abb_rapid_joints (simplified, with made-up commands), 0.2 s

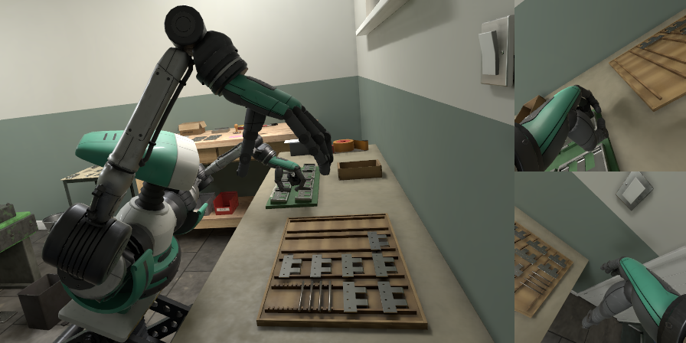R joints 160 48 -79 64 -92 110 -164, 554 -350 1174, -1 0 -100, 100 0 -1, 96, tips 15 -12 123, 21 106 124, 4 106 125, -13 107 122, -28 104 102. L joints 134 101 -81 130 93 -69 31, 493 326 910, 15 -19 -97, -99 5 -16, 3, tips 17 -34 106, 18 -60 108, 6 -44 74, -10 -40 66, -22 -39 59. Torso joints 59. Base. Camera 621 -866 1304, -19 95 -25, 98 17 -13
T_ROB_R: MoveAbsJ [160.3,48.5,-78.5,63.9,-92.4,109.6,-164.3], v10, fine, tool0;
T_ROB_R: g_MoveTo 96.0;
T_ROB_R: Set_thumb [15.0,-12.0,123.1];
T_ROB_R: Set_index [21.1,105.6,124.2];
T_ROB_R: Set_middle [4.0,106.3,125.3];
T_ROB_R: Set_ring [-12.5,106.7,121.6];
T_ROB_R: Set_little [-28.1,104.4,102.2];
T_ROB_L: MoveAbsJ [134.2,101.1,-80.7,129.6,93.0,-69.3,30.7], v10, fine, tool0;
T_ROB_L: g_MoveTo 3.2;
T_ROB_L: Set_thumb [17.4,-33.8,106.3];
T_ROB_L: Set_index [18.5,-60.4,108.3];
T_ROB_L: Set_middle [6.3,-43.7,73.7];
T_ROB_L: Set_ring [-9.7,-40.4,65.6];
T_ROB_L: Set_little [-21.7,-39.2,59.4];
Set_torso [58.5];
Set_base [0.0,0.0,0.0];

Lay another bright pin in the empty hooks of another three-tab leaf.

T_ROB_L: MoveAbsJ [132.4,94.1,-78.7,134.3,87.4,-70.1,42.9], v300, fine, tool0;
T_ROB_L: g_MoveTo 3.7;
T_ROB_L: Set_thumb [17.3,-33.9,106.3];
T_ROB_L: Set_index [18.4,-60.4,108.4];
T_ROB_L: Set_middle [6.3,-43.8,73.8];
T_ROB_L: Set_ring [-9.7,-40.6,65.6];
T_ROB_L: Set_little [-21.6,-39.2,59.4];
